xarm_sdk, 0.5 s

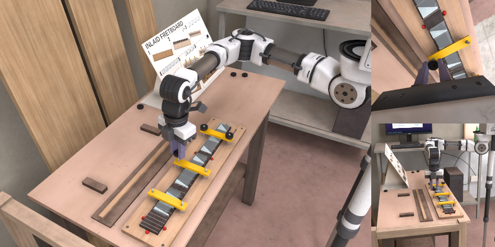R 613 323 82, 0 -1 -100, -98 18 0, 23. Base. Camera 175 887 753, 46 -64 -62, -82 -57 -2
arm.set_servo_cartesian([613.1, 322.6, 82.1, -179.8, -0.3, -100.6])
arm.set_gripper_position(180)
base.move(0.0, 0.0, 0.0)

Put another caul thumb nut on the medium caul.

arm.set_servo_cartesian([613.2, 321.3, 68.6, -180.2, -0.1, -100.6])
arm.set_gripper_position(0)
